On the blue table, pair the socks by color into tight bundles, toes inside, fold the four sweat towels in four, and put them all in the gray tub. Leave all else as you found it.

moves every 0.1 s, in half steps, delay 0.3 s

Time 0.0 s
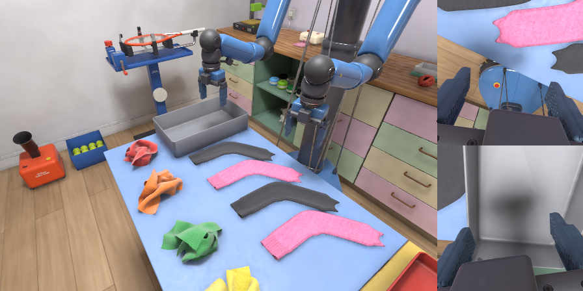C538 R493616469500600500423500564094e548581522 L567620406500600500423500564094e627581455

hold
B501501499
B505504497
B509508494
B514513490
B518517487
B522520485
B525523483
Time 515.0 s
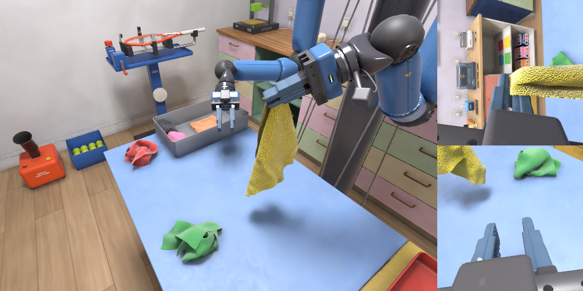C538 R504612411499553415400500502031e581584487 L524558358412547502547588508005e626583390

hold
hold
hold
hold
hold
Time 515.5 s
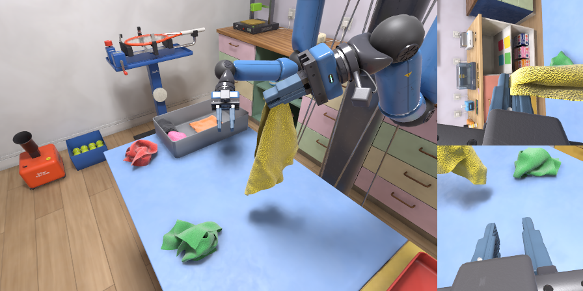C538 R504612411499553415400500502031e581584487 L524558358412547502547588508005e626583390

hold
hold
hold
hold
hold
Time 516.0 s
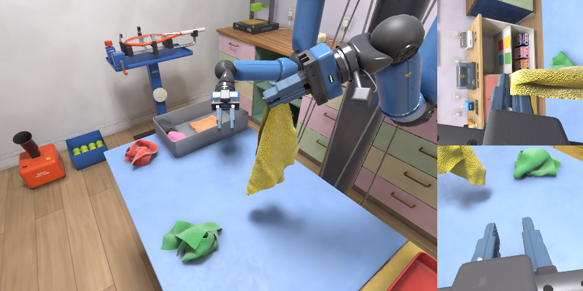C538 R504612411499553415400500502031e581584487 L524558358412547502547588508005e626583390

hold
hold
hold
hold
hold
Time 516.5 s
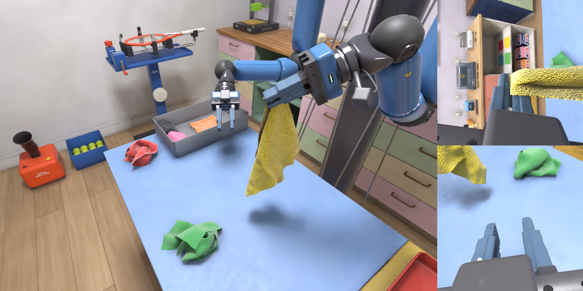C538 R504612411499553415400500502031e581584487 L524558358412547502547588508005e626583390

hold
hold
hold
hold
hold
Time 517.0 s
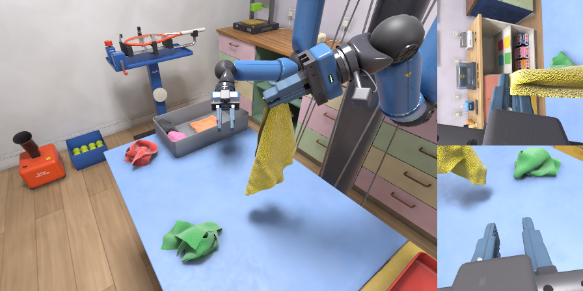C538 R504612411499553415400500502031e581584487 L524558358412547502547588508005e626583390

hold
hold
hold
hold
hold
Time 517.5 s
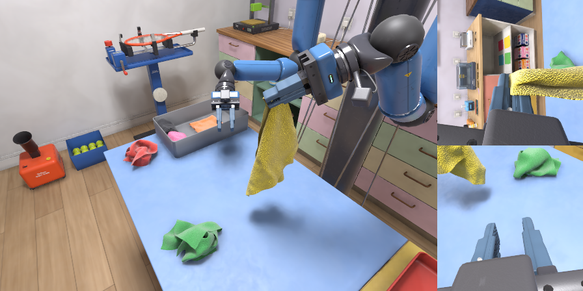C538 R504612411499553415400500502031e581584487 L524558358412547502547588508005e626583390

hold
hold
hold
hold
hold
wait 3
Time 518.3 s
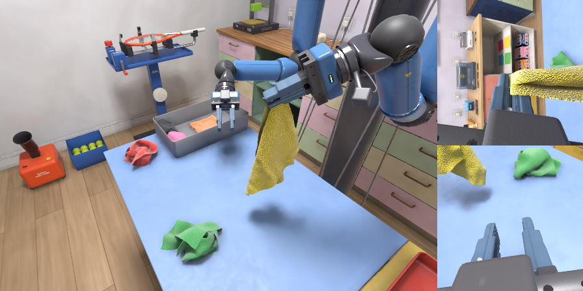C538 R504612411499553415400500502031e581584487 L524558358412547502547588508005e626583390

hold
R506498497 L499500499500496500500
R513496496497502500500 L497500500500490500500
R517494494494502500500 L496498499499488501500
R517492491494500500500 L497498497499486501500
R520492491494500500500 L497500497500486500500
R520492491494502500500 L494502497500484500500
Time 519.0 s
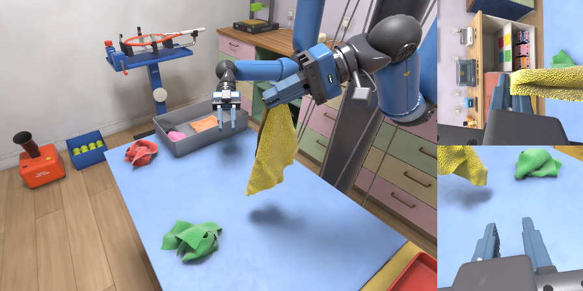C538 R506611411498552414400500502031e583584488 L523558358412547498547588510005e627584390

R520492491494502500500 L494502497500484500500
R521492490494502500500 L496500496500484500500
R521492490493502502500 L494500494500482500500
R522492491492502500500 L494502497500482500500
R524492490493500499500 L494500497500482500500
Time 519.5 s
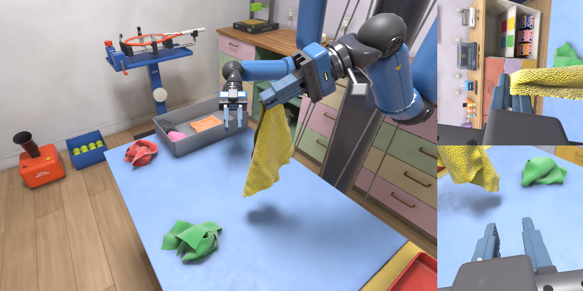C538 R512609408497547412400500504031e588583490 L522559357413547485544588516005e627584392

R524490490493500502503 L494500497500482500500
R524490490493502502500 L493500496500482500500
R522492491494502500500 L494502494500482500500
R522492491493502499500 L496502496500482500500
R521492490492502500500 L494500497500484500500
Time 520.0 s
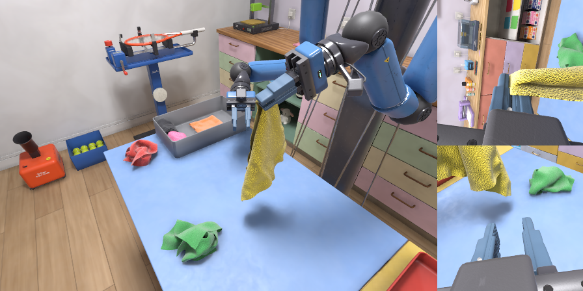C538 R519607405495540409400500505031e593582494 L520559356417547468540588524005e626584393

R521492490493500502500 L494500497500484500500
R520492491494500500500 L494500497500484500500
R518492493494502500500 L494500497500486500500
R518494493494502500500 L496500496500486500500
R517494491 L497500497500488500500
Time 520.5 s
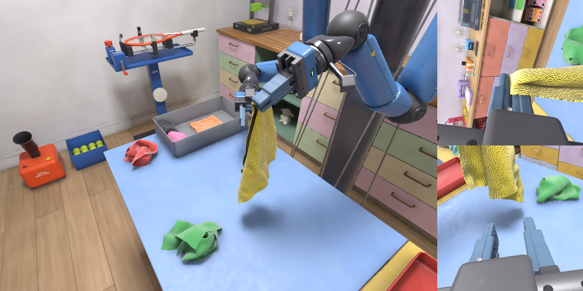C538 R524605402494535406400500506034e597581498 L518559355423546455536588531005e623583393

R513494493497500500500 L499500499500490500500
R508496497497500500500 L499500499500494500500
hold
hold
hold
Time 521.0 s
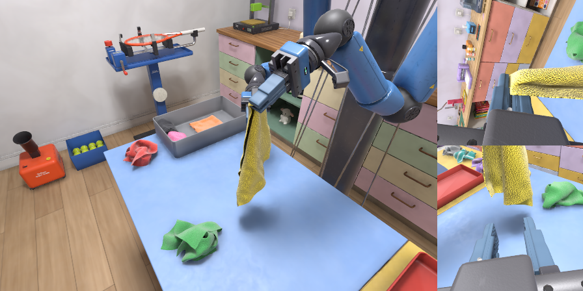C538 R528603400493531405400500507034e598580501 L517559354428546448532588534005e621583394

hold
hold
hold
hold
hold
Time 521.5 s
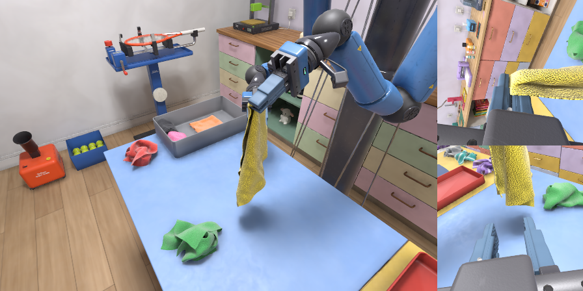C538 R528603400493531405400500507034e598580501 L517559354428546448532588534005e621583394

hold
R500500500
hold
hold
hold
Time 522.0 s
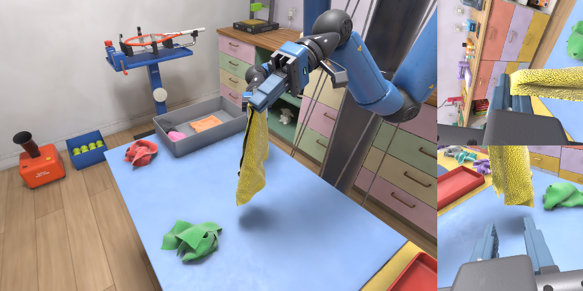C538 R528603400493531405400500507034e598580501 L517559354428547448532588534005e621583394

hold
hold
hold
hold
hold
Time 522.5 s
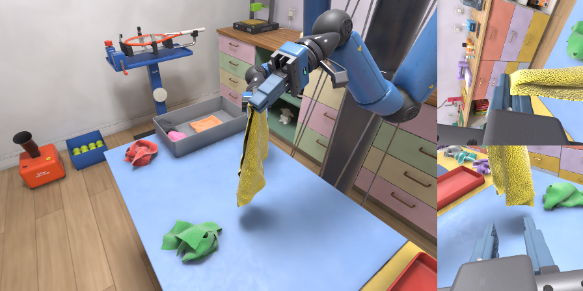C538 R528603400493531405400500507034e598580501 L517559354428547448532588534005e621583394

hold
hold
hold
hold
hold
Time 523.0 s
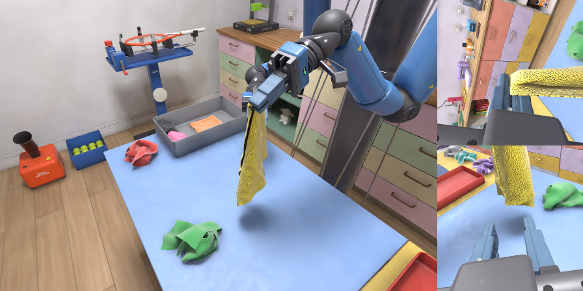C538 R528603400493531405400500507034e598580501 L517559354428547448532588534005e621583394

hold
hold
hold
hold
hold
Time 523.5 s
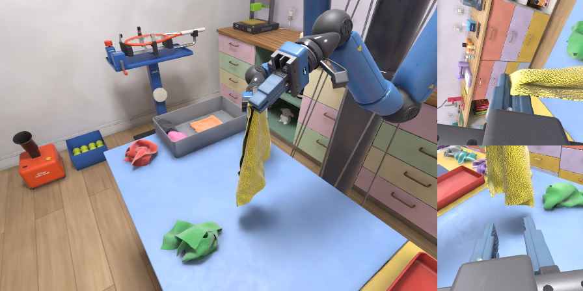C538 R528603400493531405400500507034e598580501 L517559354428547448532588534005e621583394

hold
hold
hold
hold
hold
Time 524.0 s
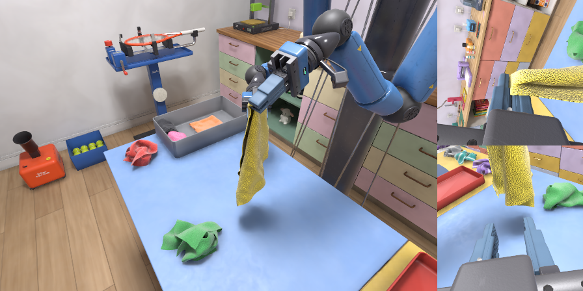C538 R528603400493531405400500507034e598580501 L517559354428547448532588534005e621583394

hold
hold
hold
hold
hold
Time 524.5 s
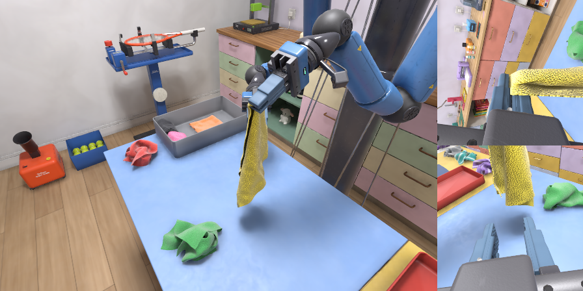C538 R528603400493531405400500507034e598580501 L517559354428547448532588534005e621583394

hold
hold
hold
hold
hold
hold
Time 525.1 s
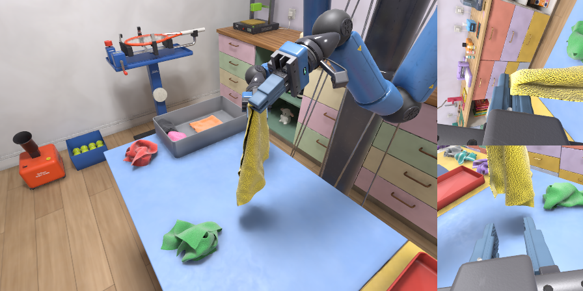C538 R528603400493531405400500507034e598580501 L517559354428546448532588534005e621583394

hold
hold
hold
hold
hold
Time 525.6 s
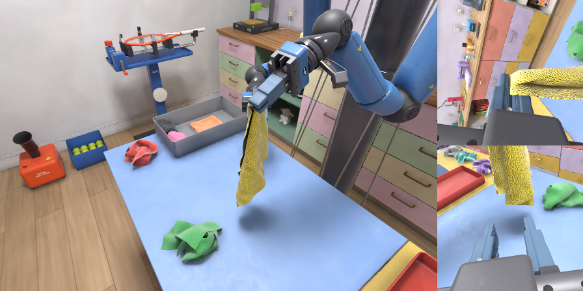C538 R528603400493531405400500507034e598580501 L517559354428546448532588534005e621583394

hold
hold
hold
hold
hold
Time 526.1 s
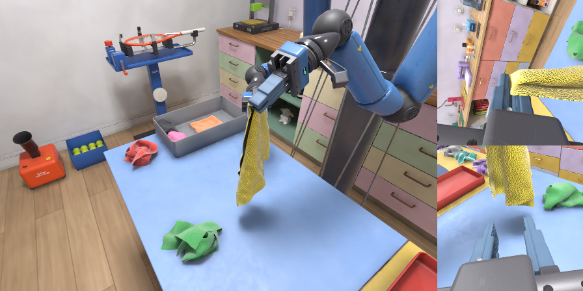C538 R528603400493531405400500507034e598580501 L517559354428546448532588534005e621583394

hold
hold
hold
hold
hold
hold
